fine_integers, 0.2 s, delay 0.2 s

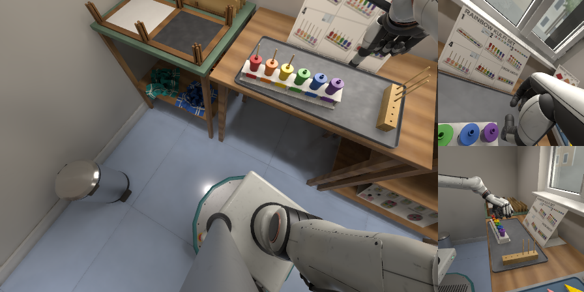R 611 123 181, 13 -5 -99, 97 -21 14, 9, tips 24 45 155, 25 89 156, 9 62 105, -14 57 93, -31 55 84. Base. Camera -16 192 550, 28 23 -93, 63 -78 0
61074,12304,18104,23546,18919,1039,902,2420,4485,15477,2525,8864,15648,880,6170,10508,-1408,5731,9331,-3058,5524,8445,0,0,0

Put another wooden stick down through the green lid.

65146,2685,18073,25221,16740,877,899,2428,4493,15477,2530,8878,15637,896,6191,10491,-1416,5729,9355,-3027,5528,8427,-14,6,-1
